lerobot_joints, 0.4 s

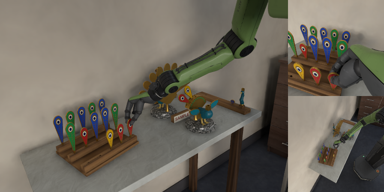R joints -20 35 88 -25 87, 413 -412 891, 43 27 -86, 61 -79 6, 0, tips 15 39 124, 24 53 125, 6 54 126, -10 39 59. Torso joints 900. Base. Camera 452 405 1317, -11 -92 -37, -99 15 -6
{"j1.pos": -20.2, "j2.pos": 35.4, "j3.pos": 88.1, "j4.pos": -24.9, "j5.pos": 87.3, "grip.pos": 0, "thumb_x.pos": 14.7, "thumb_y.pos": 38.6, "thumb_z.pos": 124.4, "index_x.pos": 24.1, "index_y.pos": 52.8, "index_z.pos": 125.4, "middle_x.pos": 6.2, "middle_y.pos": 53.6, "middle_z.pos": 125.6, "ring_x.pos": -9.9, "ring_y.pos": 39.3, "ring_z.pos": 58.8, "t1.pos": 900.1, "forward.pos": 0.0, "left.pos": 0.0, "turn_left.pos": 0.0}

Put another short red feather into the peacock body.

{"j1.pos": -20.8, "j2.pos": 36.3, "j3.pos": 89.4, "j4.pos": -25.8, "j5.pos": 88.2, "grip.pos": 0, "thumb_x.pos": 15.9, "thumb_y.pos": 49.6, "thumb_z.pos": 120.3, "index_x.pos": 22.4, "index_y.pos": 47.7, "index_z.pos": 123.4, "middle_x.pos": 6.0, "middle_y.pos": 48.7, "middle_z.pos": 123.3, "ring_x.pos": -9.9, "ring_y.pos": 37.3, "ring_z.pos": 60.0, "t1.pos": 900.1, "forward.pos": 0.1, "left.pos": 0.0, "turn_left.pos": 0.0}
